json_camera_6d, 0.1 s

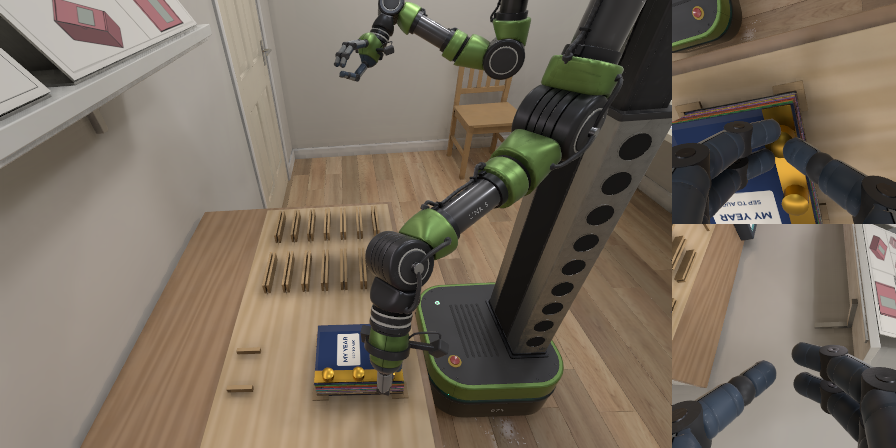R 19 -428 926, -68 63 -38, -22 -67 -71, 11, tips 0 -14 145, 12 14 147, -12 14 147. L 94 256 591, 12 70 71, -30 70 -64, 3, tips 0 8 142, 12 -11 146, -12 -13 146. Base. Camera 1452, -7 -78 -62
{"right": {"position": [0.019, -0.428, 0.926], "rotation": [0.698, 0.401, -0.593, -0.222, -0.667, -0.711], "gripper": 0.011, "thumb": [0.000, -0.014, 0.145], "index": [0.012, 0.014, 0.147], "middle": [-0.012, 0.014, 0.147]}, "left": {"position": [0.094, 0.256, 0.591], "rotation": [0.945, 0.138, -0.295, -0.303, 0.703, -0.643], "gripper": 0.003, "thumb": [0.000, 0.008, 0.142], "index": [0.012, -0.011, 0.146], "middle": [-0.012, -0.013, 0.146]}, "base": [0.000, 0.000, 0.000]}

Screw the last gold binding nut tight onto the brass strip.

{"right": {"position": [0.019, -0.427, 0.927], "rotation": [0.698, 0.400, -0.594, -0.222, -0.667, -0.711], "gripper": 0.011, "thumb": [0.000, -0.014, 0.145], "index": [0.012, 0.014, 0.147], "middle": [-0.012, 0.013, 0.147]}, "left": {"position": [0.093, 0.258, 0.596], "rotation": [0.784, 0.341, -0.519, -0.605, 0.610, -0.512], "gripper": 0.000, "thumb": [0.000, -0.008, 0.134], "index": [0.012, 0.005, 0.138], "middle": [-0.012, 0.003, 0.139]}, "base": [0.000, 0.000, 0.000]}
